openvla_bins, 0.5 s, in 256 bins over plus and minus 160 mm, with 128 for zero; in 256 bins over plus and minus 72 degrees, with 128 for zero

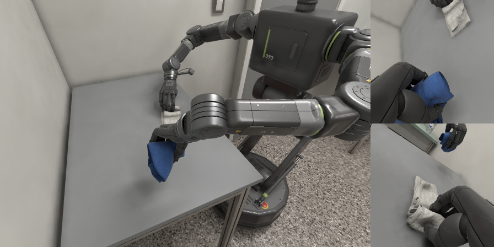R -62 -69 894, -1 94 33, -5 33 -94, 10, tips 17 40 121, 21 64 125, 4 64 124, -12 63 122, -27 64 109. L -46 94 531, -26 84 47, 49 54 -69, 16, tips 15 -32 124, 21 -63 125, 4 -63 125, -12 -58 122, -27 -60 110. Base. Camera 707, 0 -78 -62

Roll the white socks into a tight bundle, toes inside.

128 131 125 110 128 129 1 132 149 115 127 116 123 129 121 125 128 126 128 128 126 128 128 128 128 128 128 128 39 128 128 128 128 128 128 128 128 128 128 128 128 128 128 128 128 128 128
